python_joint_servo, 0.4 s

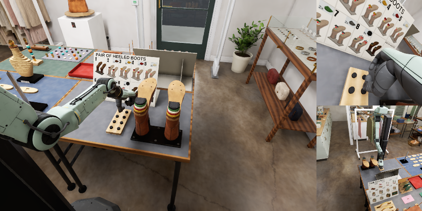R joints -93 14 71 -10 -49 17, 57 593 53, 0 0 -100, 17 99 0, 9, tips 23 36 128, 24 76 130, 8 52 90, -13 48 80. Torso joints 800. Base. Camera 500 -42 714, -27 71 -65, 93 36 1
arm.servo_j([-1.621, 0.241, 1.246, -0.171, -0.863, 0.293])
arm.gripper.move(0.009)
arm.move_thumb(0.023, 0.036, 0.128)
arm.move_index(0.024, 0.076, 0.130)
arm.move_middle(0.008, 0.052, 0.090)
arm.move_ring(-0.013, 0.048, 0.080)
torso.move(0.800)
base.move(0.000, 0.000, 0.000)

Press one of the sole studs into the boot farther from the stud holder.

arm.servo_j([-1.621, 0.253, 1.176, -0.182, -0.805, 0.307])
arm.move_index(0.023, 0.076, 0.131)
arm.move_ring(-0.013, 0.048, 0.081)
